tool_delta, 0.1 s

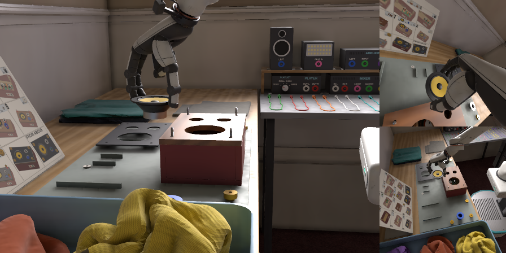R -88 176 1074, -2 100 1, -73 -2 68, 100, tips 22 2 177, 34 124 178, 9 123 178, -14 59 81, -31 59 73. Base. Camera 347, 0 23 97, 100 2 0

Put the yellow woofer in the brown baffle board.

R493453486501500500485t501533499i498484500m500483498r499501499l500500499 B500500500
